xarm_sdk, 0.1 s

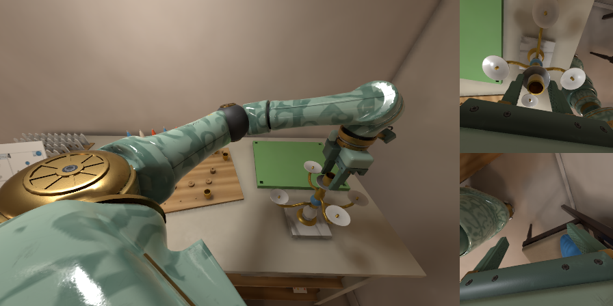R 304 -399 771, 0 0 -100, 58 -82 0, 110. L 519 118 1037, -2 0 -100, -70 -71 1, 46. Base. Head 50 41. Camera 118 64 1389, 48 58 -66, 77 -64 0
right.set_servo_cartesian([304.0, -399.3, 771.4, 180.0, -0.1, 35.4])
right.set_gripper_position(850)
left.set_servo_cartesian([519.5, 118.4, 1037.2, 179.4, 0.6, -44.5])
left.set_gripper_position(357)
base.move(0.0, 0.0, 0.0)
head.move(50.1, 41.1)

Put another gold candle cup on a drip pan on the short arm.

right.set_servo_cartesian([303.9, -399.1, 771.6, 180.0, -0.1, 35.4])
left.set_servo_cartesian([519.0, 118.8, 1038.0, 179.9, 0.6, -17.0])
base.move(0.1, 0.0, 0.0)
